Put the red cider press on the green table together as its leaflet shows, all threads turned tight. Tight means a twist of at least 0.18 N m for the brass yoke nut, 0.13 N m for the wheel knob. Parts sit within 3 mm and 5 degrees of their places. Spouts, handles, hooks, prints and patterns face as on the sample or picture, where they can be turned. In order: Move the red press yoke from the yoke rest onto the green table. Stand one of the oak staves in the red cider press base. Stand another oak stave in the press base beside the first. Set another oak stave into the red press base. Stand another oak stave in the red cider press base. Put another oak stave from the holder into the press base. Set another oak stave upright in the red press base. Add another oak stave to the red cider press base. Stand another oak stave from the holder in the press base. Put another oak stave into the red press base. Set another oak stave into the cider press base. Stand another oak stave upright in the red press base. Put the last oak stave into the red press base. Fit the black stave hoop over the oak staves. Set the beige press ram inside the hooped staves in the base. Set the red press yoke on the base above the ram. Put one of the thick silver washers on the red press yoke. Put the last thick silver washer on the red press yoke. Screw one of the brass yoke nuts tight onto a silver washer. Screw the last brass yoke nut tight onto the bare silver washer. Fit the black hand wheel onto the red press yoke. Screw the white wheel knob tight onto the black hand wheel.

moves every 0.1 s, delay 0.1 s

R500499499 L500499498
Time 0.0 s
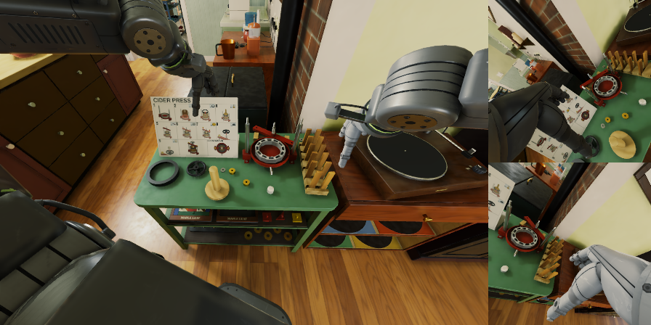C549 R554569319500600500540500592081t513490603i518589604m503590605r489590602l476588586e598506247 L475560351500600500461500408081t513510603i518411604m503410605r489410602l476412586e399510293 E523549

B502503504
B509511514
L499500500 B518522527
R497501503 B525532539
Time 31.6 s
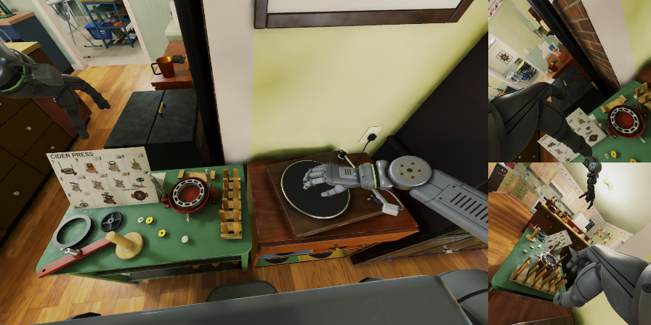C551 R550612313462592511412461526049t512508604i517569605m503570605r489570602l477572592e623573240 L418559327501600501511500401081t513511603i520411604m505411605r492466556l482468550e380510239 E494552

L443507500505484490500e480536478
L436517499506481487500e478548477
L433530499505480484500e477561480
L439546502503480481500e479571487
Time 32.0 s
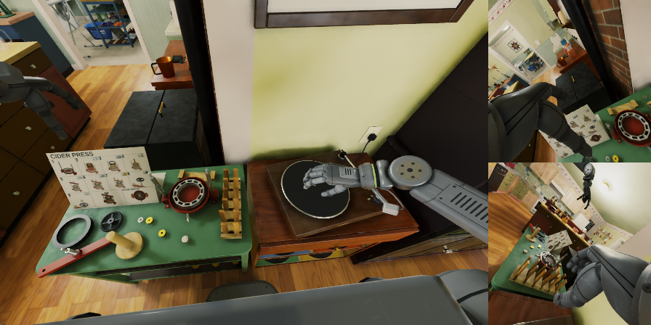C551 R550612313462592511412461526049t512508604i517569605m503570605r489570602l477572592e623573240 L402561328512599507527504404081t513511603i520411604m505411605r492466556l482468550e374521232 E494552

L452562508501483479500e483582498
L473578516499486478500e489589512
L501588528497492479500e499593528
L534592540495499481500e510590548
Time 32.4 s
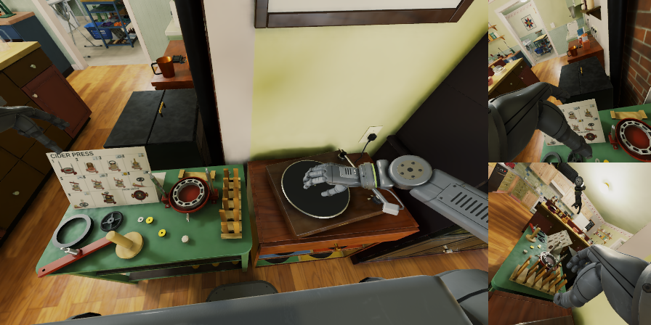C551 R550612313463592511412461526049t512508604i517569605m503570605r489570602l477572592e624573241 L385579331533594514546497411081t513511603i520411604m505411605r492466556l482468550e368546230 E494552

L568588551493506485500e521580565
L597577559493513490500e533567580
L620561560494518496500e544550589
L635543557497523503500e554531595
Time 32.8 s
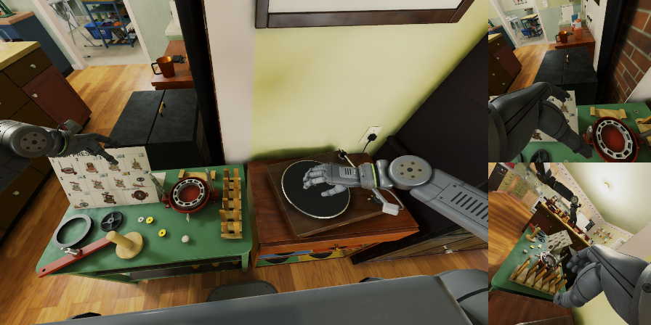C551 R550612313463592511412461526049t512508604i517569605m503570605r489570602l477572592e624572241 L402608345551586505541481411081t513511603i520411604m505411605r492466556l482468550e373574248 E494552

L640526549500526510500e561513593
L636512540503527516500e566496588
Re499503500 L625501530506526520500e567483579
L610493523509524523500e566474567
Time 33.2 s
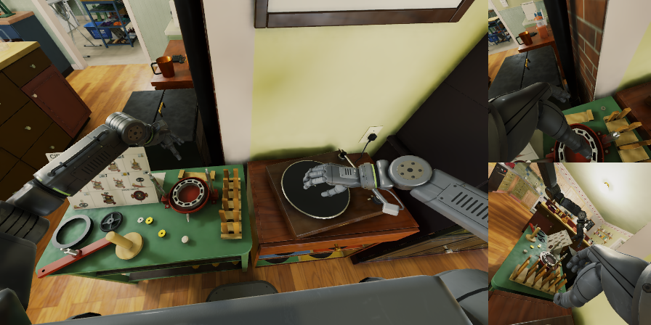C551 R550612312463592511412461526049t512508604i517569605m503570605r489570602l477572592e624572240 L445620361544589489517480403081t513511603i520411604m505411605r492466556l482468550e392582277 E494552

R500499498 L593488517511522524500e563469555
L575486513512519523500e557468543
L557486509512515520500e548470532
L541487506510511516500e538475522
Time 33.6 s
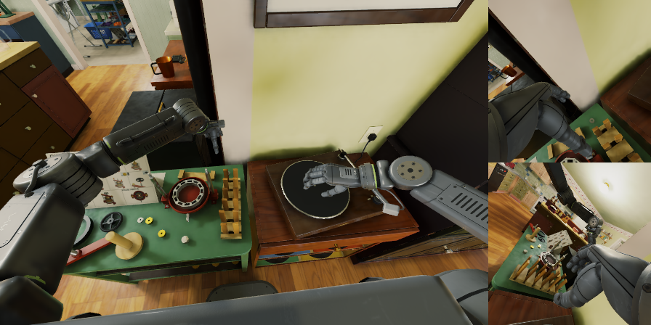C551 R550612312462592511412461526049t512508604i517569605m503570605r489570602l477572592e623573239 L477618368517598491495492400081t513511603i520411604m505411605r492466556l482468550e412573297 E494552

L527490504508508512500e527481514
L515493502
hold
hold
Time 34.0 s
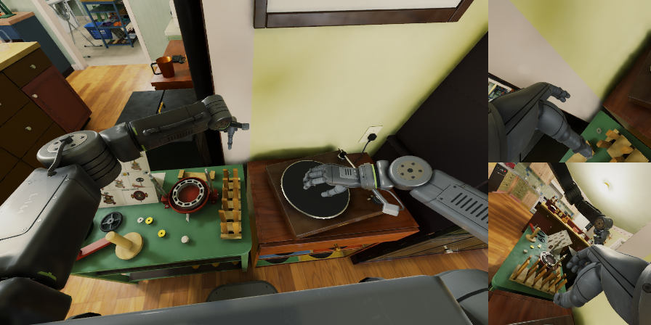C551 R550612312462592511412461526049t512508604i517569605m503570605r489570602l477572592e623573240 L488615370501600499485500401081t513511603i520411604m505411605r492466556l482468550e422566302 E494552

hold
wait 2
L499499498
L499499497
hold
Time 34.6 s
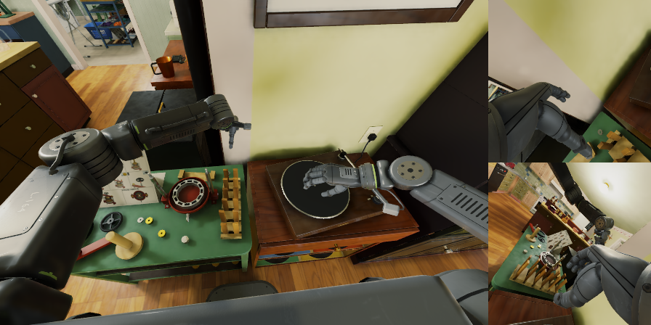C551 R550612312462592511412461526049t512508604i517569605m503570605r489570602l477572592e623573240 L489615370500600500484500401081t513511603i520411604m505411605r492466556l482468550e423565303 E494552

hold
hold
L499491499t500498501i500505501m500502500
L499485499500499500500t500493501i500510501m500508500
L499491498500498500500t500489501i500514501m500512500
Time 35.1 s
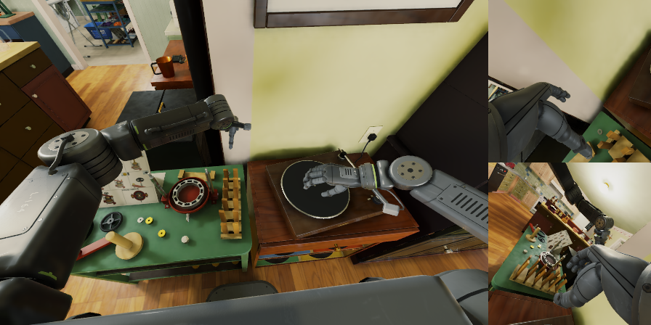C551 R550612312462592511412461526049t512508604i517569605m503570605r489570602l477572592e623573240 L489614370500600500484500401081t513510603i520412605m505411605r492466556l482468550e422565303 E494552

L498503498t500488501i500512500m500512500
L498514498501498500500t500488500i500511500m500512500
L499521499501498500500t500489500i500511500m500512500
L499524499500498500500t500489500i500511500m500512500
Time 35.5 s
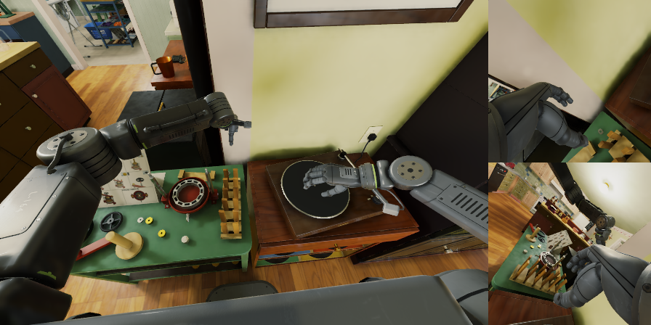C551 R550612312462592511412461526049t512508604i517569605m503570605r489570602l477572592e623573240 L489614370500600500486500401058t513497605i520428605m505425605r492466556l482468550e422565303 E494552

L499524499500498501500t500488500i500511500m500512500
L499525498500498500500t500489500i500506500m500505500
L499525498500498500500t500495500i500504500m500505500
L499525498500498500500t500497500m500504500
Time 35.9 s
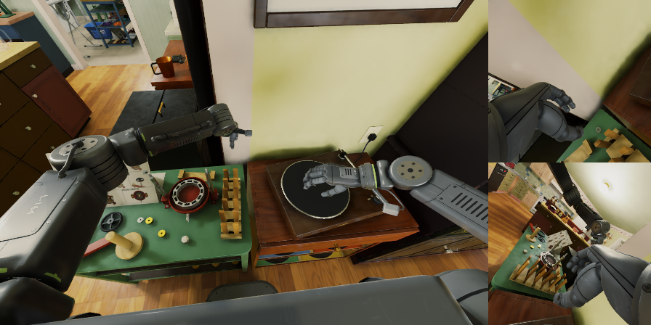C551 R550612312462592511412461526049t512508604i517569605m503570605r489570602l477572592e623573240 L489622370500600500488500401031t513483605i520441606m505439605r492466556l482468550e424570302 E494552

L499524499501498500500t500496499i500504499m500504499r500500499e506509499
L499524499501498500500t501484496i499508498m500508498r500500498l501499498
L499525499501498500500t500499500i500499500m500501500r500500499l500499500
L499524499500498500500m500499501r500500501
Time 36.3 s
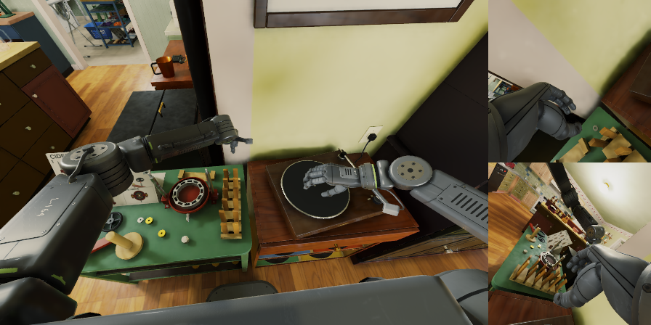C551 R550612312462592511412461526049t512508604i517569605m503570605r489570602l477572592e623573240 L489630370500600501491501400019t513476604i520445605m505444604r492466555l482467550e426573302 E494552

L499524498500498500500r500500501l500500501
L499525498500498500500
L499525499500498500500m500499500
L499525499500498500500
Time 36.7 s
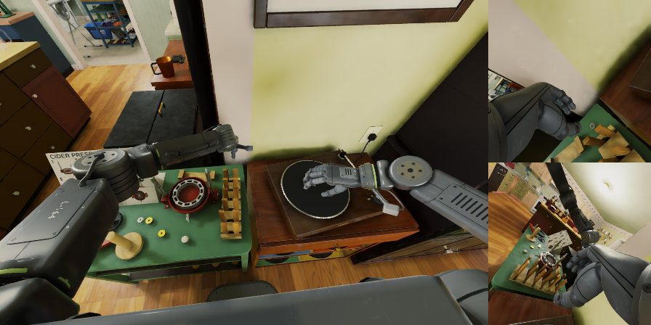C551 R550612312462592511412461526049t512508604i517569605m503570605r489570602l477572592e623573240 L489639370499600500493500400024t513479605i520442605m505443605r492466555l482467550e428577301 E494552

L499524499501498500500
L499524498501498500500
L499524499501498500500
L499525499500498500500
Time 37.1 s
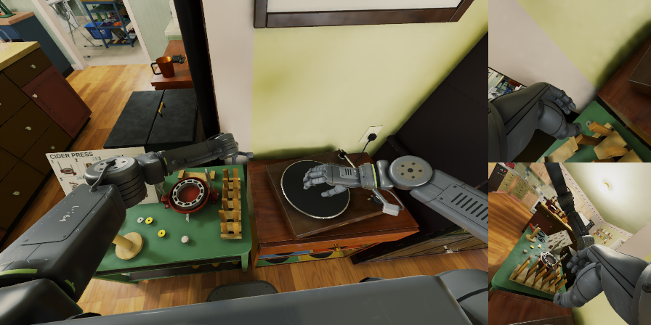C551 R550612312462592511412461526049t512508604i517569605m503570605r489570602l477572592e623573240 L488647370499600501495501400024t513479605i520442605m505442605r492466555l482467550e431582300 E494552

L499524499500498500500
L500523498500498500500e513509498
L500520498
L499514499
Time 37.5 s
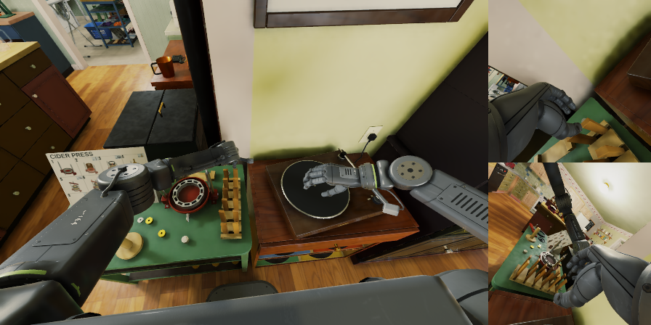C551 R550612312462592511412461526049t512508604i517569605m503570605r489570602l477572592e623573240 L489655370499600500497500400024t513479605i520442605m505442605r492466555l482467550e434586298 E494552

hold
hold
hold
hold
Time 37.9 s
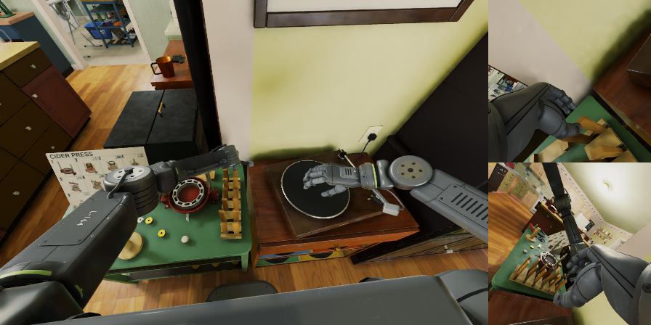C551 R550612312462592511412461526049t512508604i517569605m503570605r489570602l477572592e623573240 L489659370499600501498501400024t513479605i520442605m505442605r492466555l482467550e436587298 E494552

L498509499500496499500
L497519500500493499500t500497500i500503500m500503500
L497525500500493499500t500494500i500505500m500505500
L498525500i500505500m500505500
L498517499t500495500i500505500m500505500
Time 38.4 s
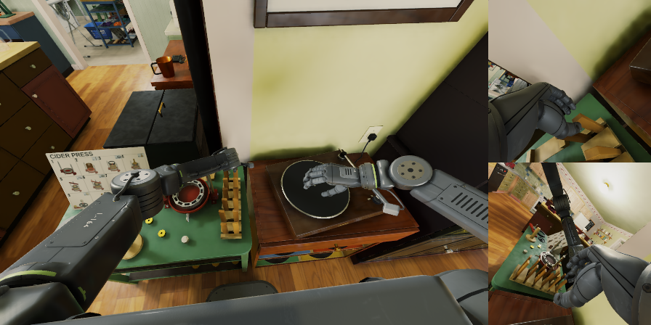C551 R550612312462592511412461526049t512508604i517569605m503570605r489570602l477572592e623573240 L488664370500600500503500400020t513477605i520444605m505445605r492466555l482467550e440590297 E494552

L499509498t500495500i500505500m500505500
Lt500495500i500505500m500505500
Lt500495500i500506500m500505500
Lt500500499i500506500m500501500
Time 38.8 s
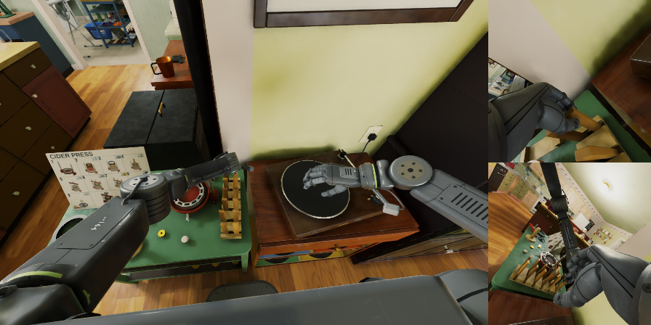C551 R550612312462592511412461526049t512508604i517569605m503570605r489570602l477572592e623573240 L488668370500600500505500400008t513471605i520450606m505450606r492466555l482467550e442592296 E494552

Lt500495498i500502499m500502499
L500492499t501489496i499503498m500504498r500500498l500500498
L500478499t502485495i499503498m500505497l501500498
L499464499501504500500i499505498r500500497e478482508
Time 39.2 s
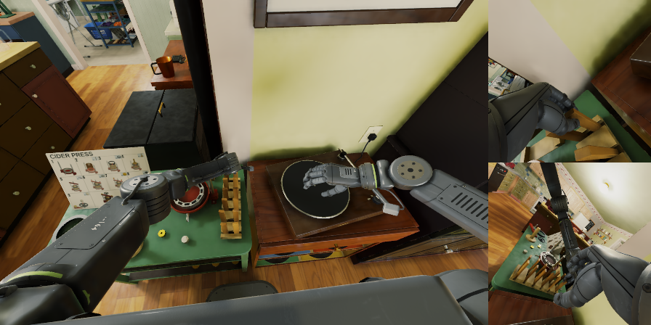C551 R550612312462592511412461526049t512508604i517569605m503570605r489570602l477572592e623573240 L488668370500600500505500400006t513471604i520452606m505452606r492466555l482467550e442592296 E494552

L498457498502511501500m499506497l501500498
L499454498503518502500t501488496r500500498
L499454498504523502500r500500498l500500498
L498454498504524501500
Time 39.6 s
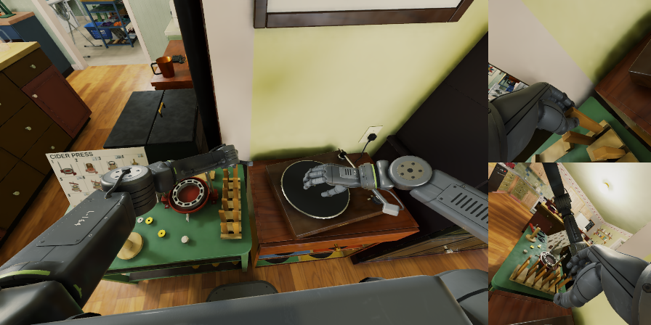C551 R550612312462592511412461526049t512508604i517569605m503570605r489570602l477572592e623573240 L488656370499600503495503400005t513470604i520452606m505452605r492466552l483467547e434586298 E494552

L496455498505525501500r500500498l500500498
L491457497505524501500e468471502
L484459497505524500500r500500498l500499498
L475468497504524500500
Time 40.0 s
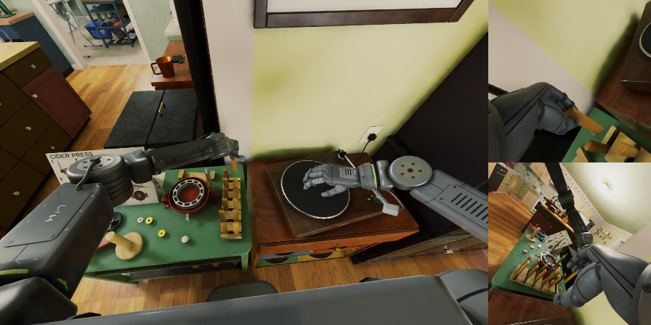C551 R550612312462592511412461526049t512508604i517569605m503570605r489570602l477572592e623573240 L487641370499600508468508406005t513470604i520452606m505452605r492466550l482467545e423578299 E494552

L466480497504525499500
L460493496504525499500i498506497r500499499l500499499
L457503495505525499500
L456510493505524499500
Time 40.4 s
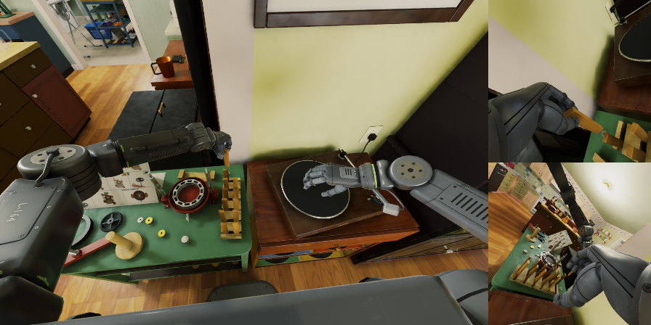C551 R550612312462592511412461526049t512508604i517569605m503570605r489570602l477572592e623573240 L478633370502599513443512419005t513470604i520452605m505452605r492466549l482466544e411570297 E494552

L457513491505523498500
L458515487505523498500i499506498r500499499l500500499
L460515482505523497500
L463515477505524497500
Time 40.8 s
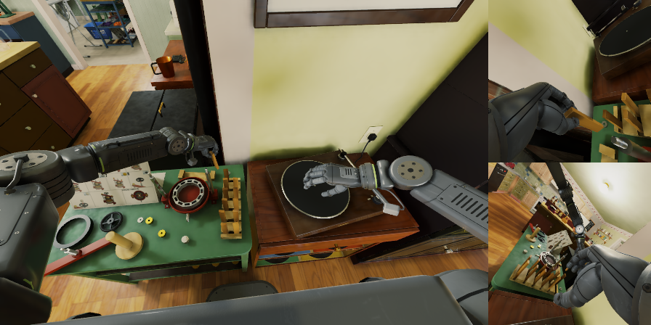C551 R550612312462592511412461526049t512508604i517569605m503570605r489570602l477572592e623573239 L464637368507598517424516437005t513470604i519452605m505452605r492465548l482465543e402570292 E494552

L466514473505525497500
L468514470505525496500
L470515469505525496500
L472516468504524496500
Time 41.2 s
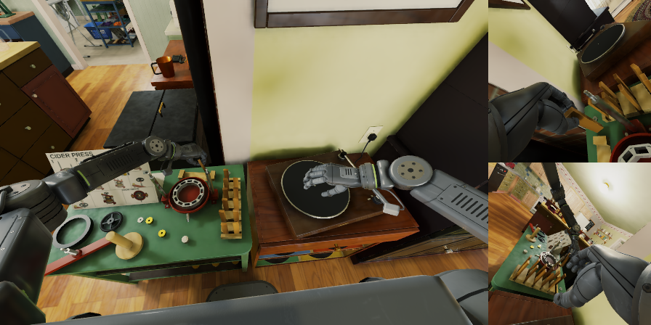C551 R550612312462592511412461526049t512508604i517569605m503570605r489570602l477572592e623573240 L453642360515597518410522461005t513470604i520452605m505452605r492465547l482465543e395580282 E494552

L474518469504524496500
L478519474503520497500e501511493
L486521483502514498500
L493518491
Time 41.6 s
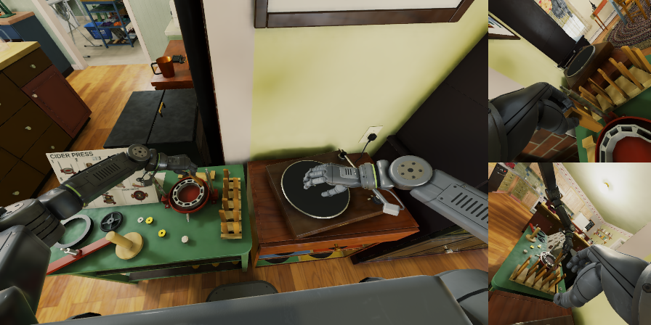C551 R550612312462592511412461526049t512508604i517569605m503570605r489570602l477572592e623573240 L444648350525595517405527487005t513470604i520452605m505452605r492465547l482465543e393586276 E494552

L498512496
hold
hold
hold
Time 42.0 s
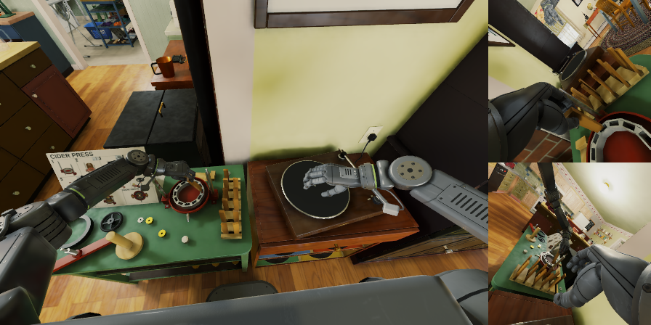C551 R550612312462592511412461526049t512508604i517569605m503570605r489570602l477572592e623573240 L443653348526595516404528493005t513470604i520452605m505452605r492465547l482465543e395588276 E494552

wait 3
L500499500
hold
hold
L500499499
hold
hold
L500500498501501498500
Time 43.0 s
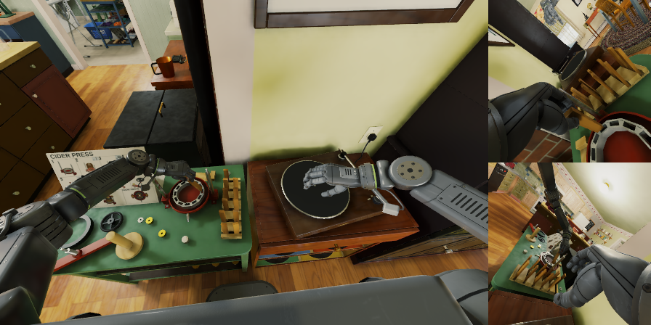C551 R550612312462592511412461526049t512508604i517569605m503570605r489570602l477572592e623573240 L443653348526595516404528493005t513470604i520452605m505452605r492465547l482465543e395588276 E494552

L500501497502503496500
L500503497
L500505497
L500505498
